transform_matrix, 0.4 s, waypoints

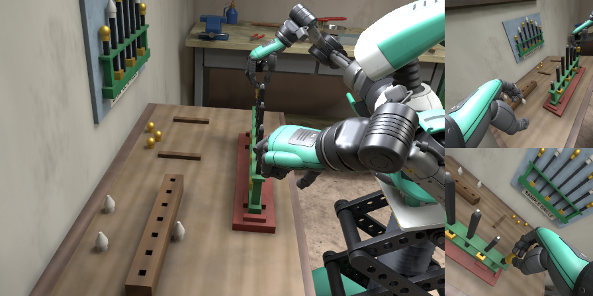R 453 -190 228, 1 1 -100, 100 10 1, 5, tips 15 36 125, 24 57 125, 6 55 124, -10 41 66, -22 39 60. L 418 388 279, 3 -43 -90, -85 47 -25, 42, tips 15 -18 125, 24 -76 126, 6 -75 125, -10 -40 66, -21 -39 60. Base. Camera 497 935 615, 5 -88 -48, -100 -8 5
right matrix: -0.096 0.995 0.008 0.453 0.995 0.096 0.009 -0.190 0.008 0.009 -1.000 0.228; gripper: 0.005; thumb: 0.015 0.036 0.125; index: 0.024 0.057 0.125; middle: 0.006 0.055 0.124; ring: -0.010 0.041 0.066; little: -0.022 0.039 0.060
left matrix: -0.532 -0.846 0.031 0.418 -0.773 0.470 -0.426 0.388 0.346 -0.251 -0.904 0.279; gripper: 0.042; thumb: 0.015 -0.018 0.125; index: 0.024 -0.076 0.126; middle: 0.006 -0.075 0.125; ring: -0.010 -0.040 0.066; little: -0.021 -0.039 0.060
base: 0.000 0.000 0.000

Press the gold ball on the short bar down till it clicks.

right matrix: -0.096 0.995 0.000 0.453 0.995 0.096 0.008 -0.191 0.008 0.001 -1.000 0.207; gripper: 0.006; thumb: 0.015 0.037 0.125; middle: 0.006 0.058 0.126; ring: -0.010 0.040 0.067; little: -0.021 0.039 0.060
left matrix: -0.531 -0.847 0.031 0.419 -0.773 0.470 -0.426 0.388 0.346 -0.250 -0.904 0.279; gripper: 0.043
